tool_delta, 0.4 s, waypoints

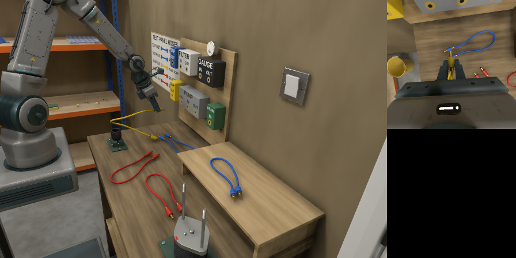R -144 418 1076, 37 91 19, 45 1 -89, 15. Camera 582, 2 43 90, 100 -5 0

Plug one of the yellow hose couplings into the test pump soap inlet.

R543464507501500496485
